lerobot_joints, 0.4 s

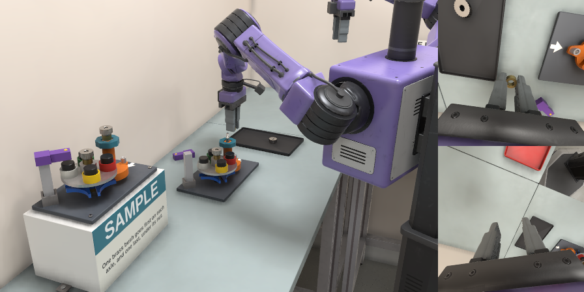R joints 135 66 72 98 -11 -144 36, 449 -350 325, 0 0 -100, -82 57 0, 40. L joints 121 3 41 75 -23 -71 83, 562 37 85, 2 -1 -100, -31 95 -1, 18. Torso joints 691. Base. Camera -473 1036 653, 68 -61 -41, -68 -74 -1
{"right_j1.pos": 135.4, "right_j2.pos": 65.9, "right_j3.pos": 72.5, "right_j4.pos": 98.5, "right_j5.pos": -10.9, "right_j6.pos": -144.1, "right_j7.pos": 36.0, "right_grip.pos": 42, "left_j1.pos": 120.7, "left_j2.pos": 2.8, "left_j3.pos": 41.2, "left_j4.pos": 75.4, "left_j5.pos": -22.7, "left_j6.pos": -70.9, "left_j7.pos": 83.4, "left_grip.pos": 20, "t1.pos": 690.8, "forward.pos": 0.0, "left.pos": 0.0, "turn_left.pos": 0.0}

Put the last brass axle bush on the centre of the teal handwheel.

{"right_j1.pos": 135.5, "right_j2.pos": 65.8, "right_j3.pos": 72.5, "right_j4.pos": 98.5, "right_j5.pos": -10.9, "right_j6.pos": -144.2, "right_j7.pos": 36.1, "right_grip.pos": 42, "left_j1.pos": 139.9, "left_j2.pos": 20.7, "left_j3.pos": 38.0, "left_j4.pos": 103.2, "left_j5.pos": -25.1, "left_j6.pos": -70.9, "left_j7.pos": 84.2, "left_grip.pos": 10, "t1.pos": 690.5, "forward.pos": 0.0, "left.pos": 0.0, "turn_left.pos": 0.0}
